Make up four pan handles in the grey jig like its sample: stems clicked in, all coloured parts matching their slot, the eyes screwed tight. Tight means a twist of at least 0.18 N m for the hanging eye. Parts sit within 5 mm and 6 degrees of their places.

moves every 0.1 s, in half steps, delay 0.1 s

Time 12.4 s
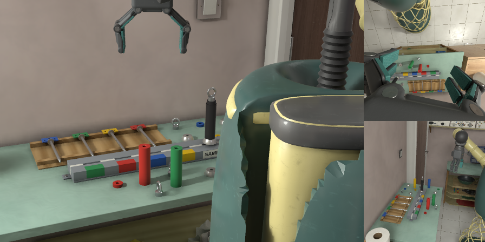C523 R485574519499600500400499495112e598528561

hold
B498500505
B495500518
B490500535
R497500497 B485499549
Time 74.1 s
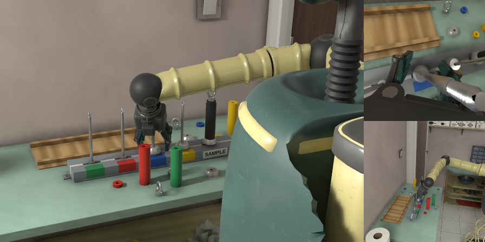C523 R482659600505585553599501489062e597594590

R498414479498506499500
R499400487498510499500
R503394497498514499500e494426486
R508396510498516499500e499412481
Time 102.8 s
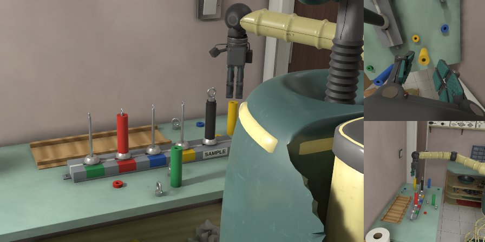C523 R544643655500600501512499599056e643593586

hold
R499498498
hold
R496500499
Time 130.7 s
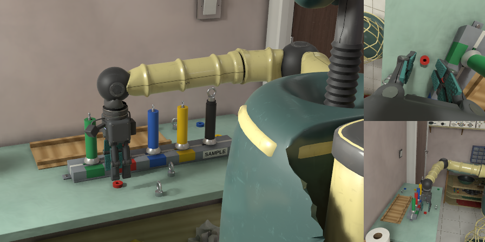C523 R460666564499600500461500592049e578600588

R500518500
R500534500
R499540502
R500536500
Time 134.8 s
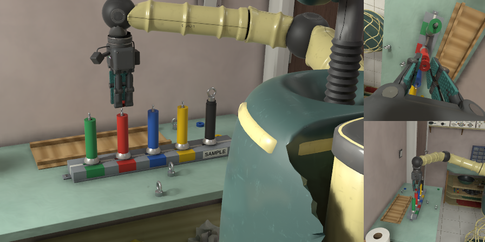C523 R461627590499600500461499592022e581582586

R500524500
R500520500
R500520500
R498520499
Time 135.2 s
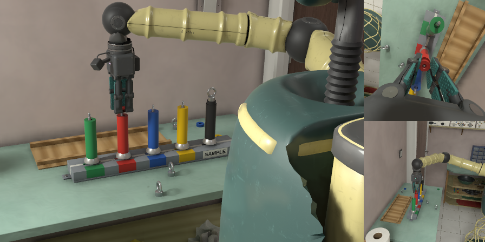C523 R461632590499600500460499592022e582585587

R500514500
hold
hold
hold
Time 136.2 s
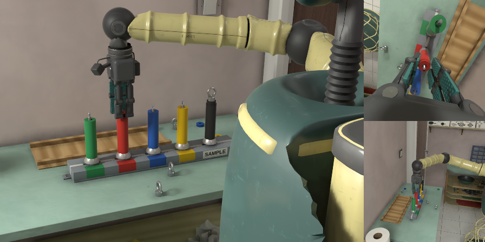C523 R461634590499600500460499592040e582586587

R500494500
R500468500500502500500
R501440502500504500500
R516434523502510501500
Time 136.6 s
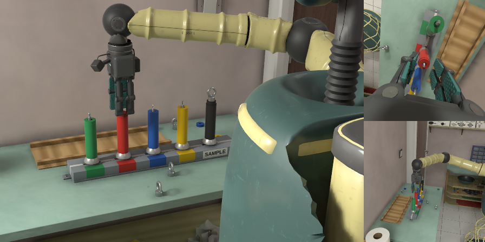C523 R461626591499600501462499593040e582582586

R533448546502516501500
R548484567502518501500
R555516579502518501500e551516512
R558536582502516501500e552530514
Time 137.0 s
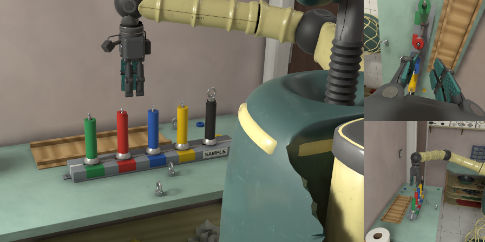C523 R471623604499600502474498596040e590580587

R556542582502514501500
R557546580502514501500
R559546580502514501500
R557546580502512501500
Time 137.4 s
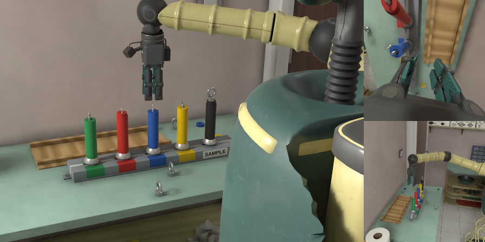C523 R485634624498600503485497599040e601586590

R557546578502512501500
R555548577502514501500
R555548579503514503500e534532505
R557546580503514503500e532534505
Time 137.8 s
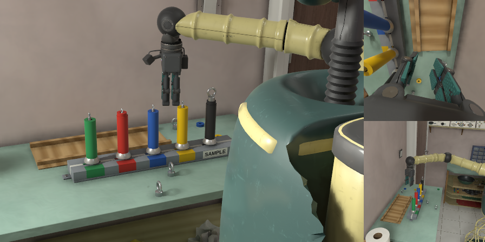C523 R496643640497600504494496600040e609592590

R557546578502514501500
R555546577502512501500
R554550577502512501500
R552550574504514501500
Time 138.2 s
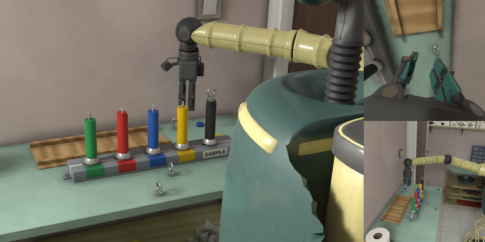C523 R509654657497600505504495600040e613598591

R549550570504512501500
R539546554502508501500
R525538536502506501500
R510520517
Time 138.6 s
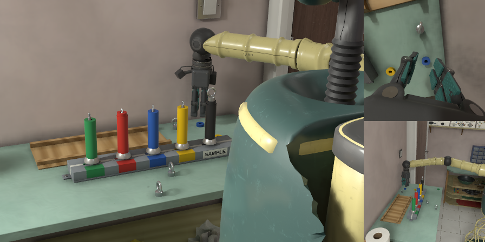C523 R518664669497600506511495599040e614602591

R503506503
hold
hold
hold
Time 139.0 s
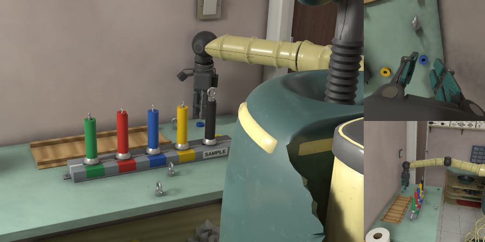C523 R518665670497600507512494599040e615603591

hold
R496516499
R496534499
R498542499
R500534500
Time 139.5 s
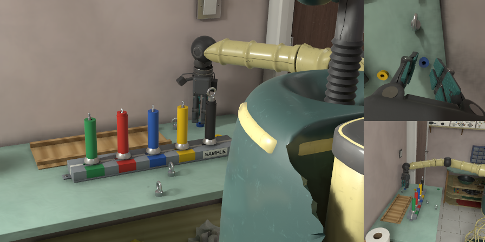C523 R518672670497600507512494599040e614606591

R501520498
R501506498
R498500499
hold
R500500500500500500460
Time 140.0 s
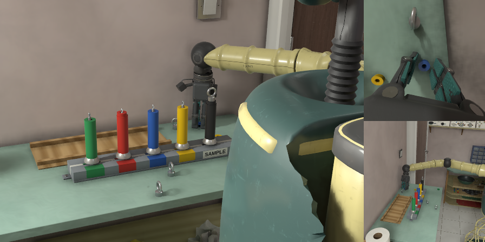C523 R518674670497600507512494599040e614607591

hold
hold
hold
R499494498
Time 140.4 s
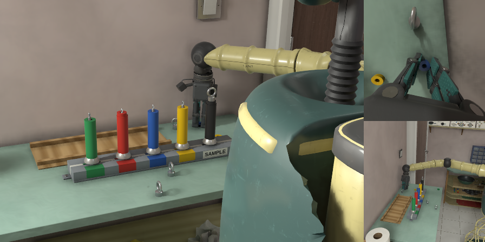C523 R518674670497600507512494599023e614607591

R496470493
R492444483e506478500
R480432459e508474500
R468432435498500499500e511474499
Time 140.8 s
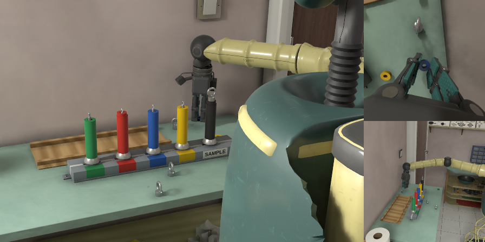C523 R515662664497600507512494599023e616603591

R460434425496500499500e502466499
R458442420e496470499
R458442420
R458442418496500499500
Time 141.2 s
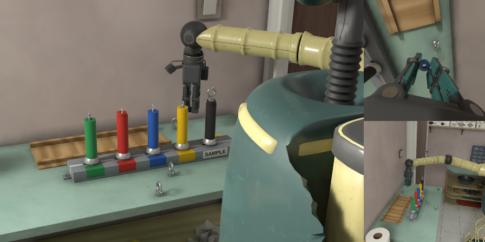C523 R507651649497600506512494599023e616596591

R458440418
R456442417496500499500
R458440418
R458440418496500499500
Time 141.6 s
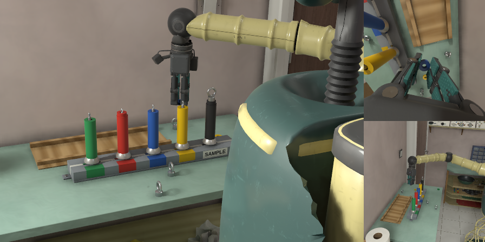C523 R497636629498600504512496599023e614588590

R458440418e474474497
R456444417497500497500e470476496
R456444417
R456446417496500499500
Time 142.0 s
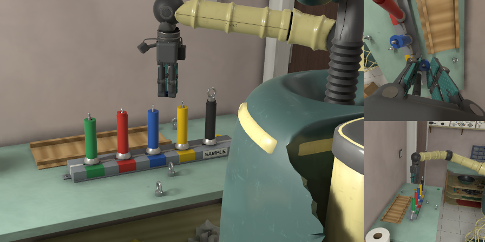C523 R489625613499600503512497599023e607582589

R460462420
R463482430
R478516459496500499500
R492540485
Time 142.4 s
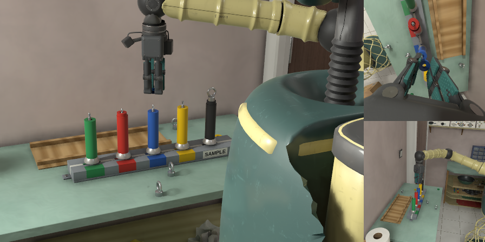C523 R481623599500600501512499599023e602578588

R498534499
R500512500
hold
hold
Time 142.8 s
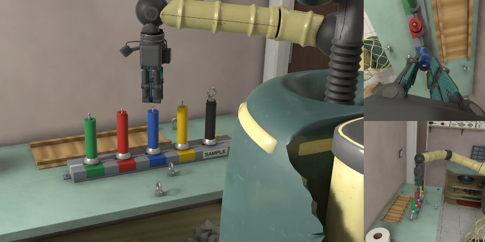C523 R481626599499600500512500599023e602580589

hold
R501500502
R501500502
R501500502
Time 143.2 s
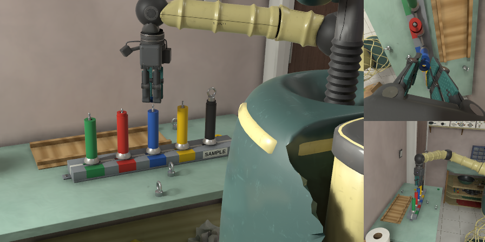C523 R482626599499600500512500599023e602580589

hold
hold
hold
R501510498e501512502
R501520498500498500500
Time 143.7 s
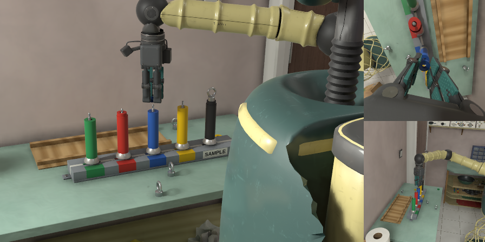C523 R482626599499600500512500599023e602581589

R500524500
R498522499
R499522498
R500520500
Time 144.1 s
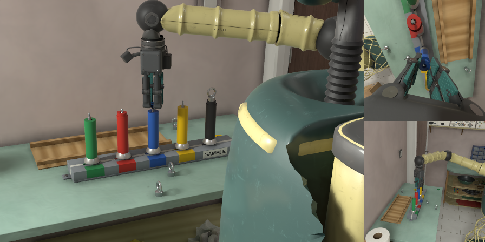C523 R482632599499600500511500599023e602584589

R500512500
hold
hold
R500502500500500500528
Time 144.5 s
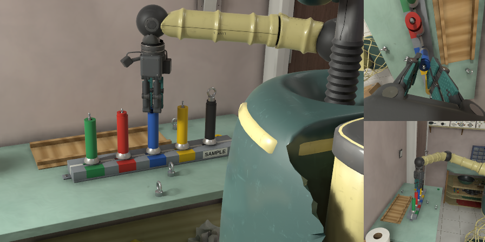C523 R482633599499600500511500599023e602585589

hold
hold
hold
R501494498
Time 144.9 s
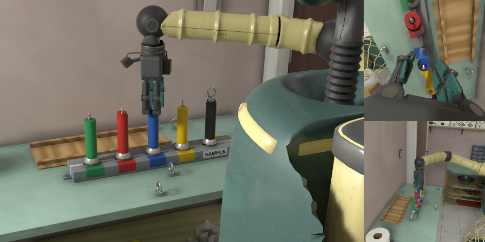C523 R482634599499600500511500599051e602585589

R500470500500504500500
R503446503500508500500
R525448521500518500500
R548468544500528500500e544492500
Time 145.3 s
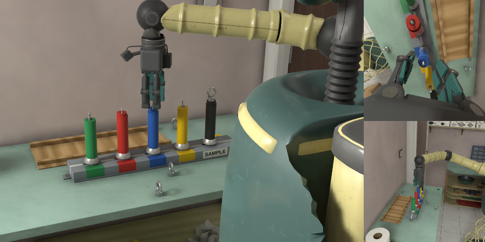C523 R484625601499600500518500598051e604580589

R566490562500532500500e558504501
R573506568500532500500e558506501
R573512568500532500500e560508500
R575514566500530500500e561510498
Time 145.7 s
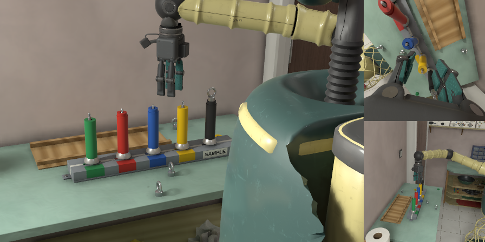C523 R499625615499600500542500591051e617581589

R577516567501530498500e557512497
R577520569501532498500
R573526568500532500500
R570536563500532500500
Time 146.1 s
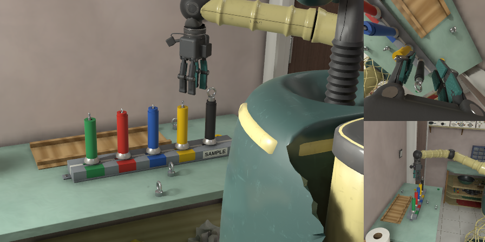C523 R514629629499600500560500580051e629584588

R563546557501534498500
R555556550502536499500
R545570539502536501500e529536500
R535580530502534501500e525544501
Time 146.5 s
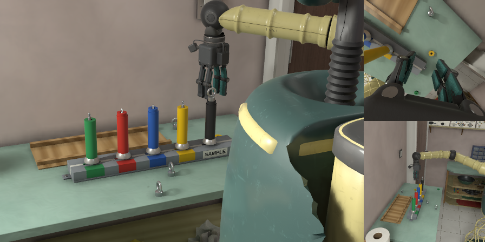C523 R528640641499600500579500562051e637590587

R522590518500532500500
R508590508500528500500
R502578501501520498500
R500558500502510499500
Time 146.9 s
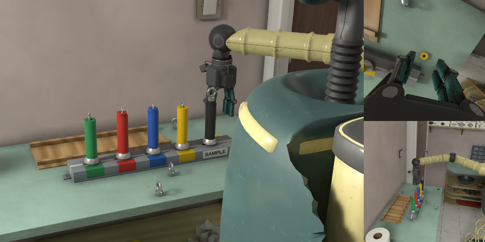C523 R532660644499600500591501542051e638598587

R498530499502504501500
hold
hold
hold
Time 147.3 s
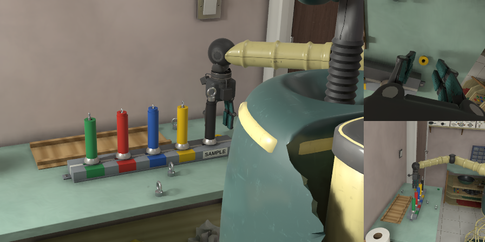C523 R532665644499600501592500539051e639599587

R498500499
R497500497
hold
hold
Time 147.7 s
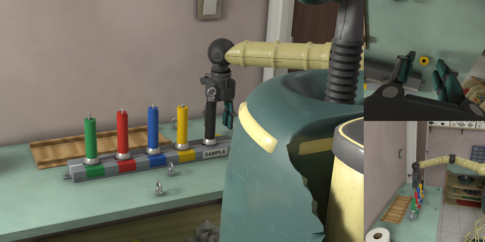C523 R531665644499600501592500539051e638599587

hold
R499518498
R501536498
R501542498
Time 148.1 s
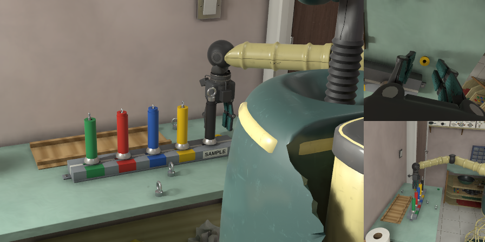C523 R531671644499600501592500539051e638601588

R500532500
R500516500e503516503
hold
R501502498
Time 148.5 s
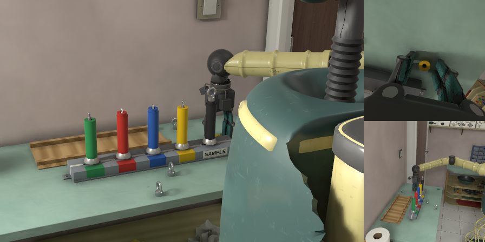C523 R531674644499600501592500539051e638604588

hold
R498498499500500500460
R498498499500500500460
R500498500500500500460
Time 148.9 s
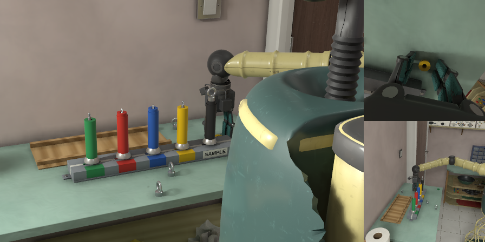C523 R531674644499600501592500539035e638604588

R500500500500500500465
hold
hold
R499494498
R499466498
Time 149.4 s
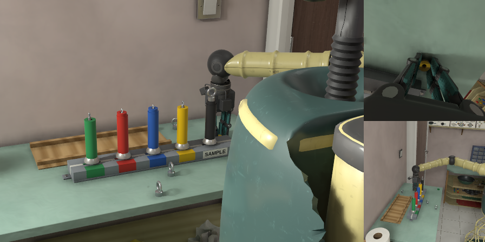C523 R531673644499600500592500539023e638604588

R500434500
R499408498
R497396497
R494390492e494458498
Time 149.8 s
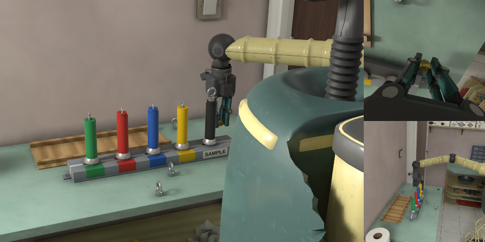C523 R531656644499600501592501539023e639595587

R488390484
R478396473
R469398462
R459410452
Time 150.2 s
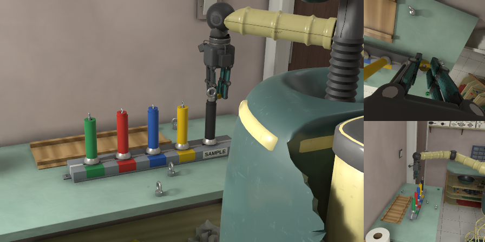C523 R526630637499600501592500539023e637585586

R452420441e471466500
R446434433
R440446425
R435456420
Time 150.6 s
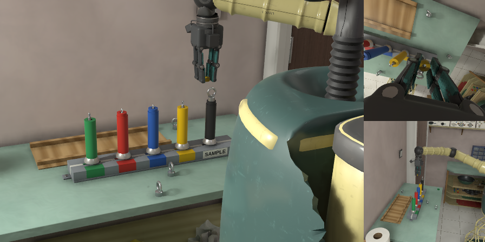C523 R514616622499600501592500539023e630577586

R433470419
R444508433e464502504
R459544447
R478562473
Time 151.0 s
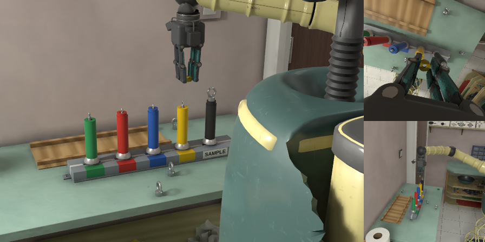C523 R503618609500600501592500539023e621576587

R492558490
R499534498
hold
R500500500
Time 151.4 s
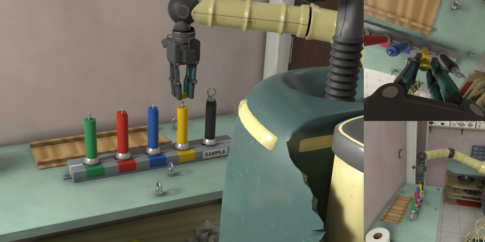C523 R502626608499600500592501539023e621579588

hold
hold
R502500501
hold
R502500501
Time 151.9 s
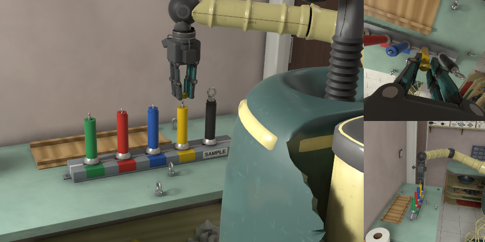C523 R502626608499600500592501539023e622579588

hold
hold
hold
R501510498
R500520500
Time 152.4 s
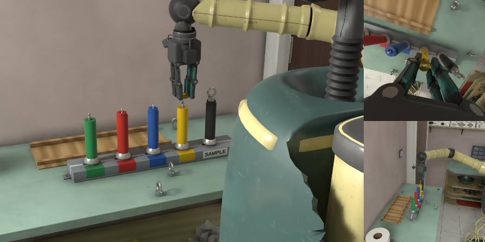C523 R503627608499600500592500539023e622580588

R500524500500498500500
R498522499
R498520499
R500518500e501514502
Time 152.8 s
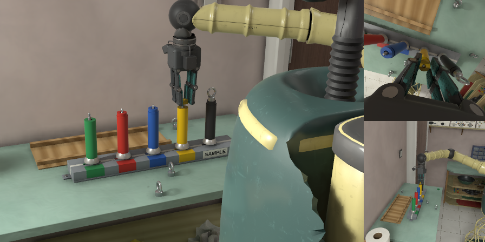C523 R503632608499600500592500540023e622582588

R500512500e501512502
hold
hold
hold
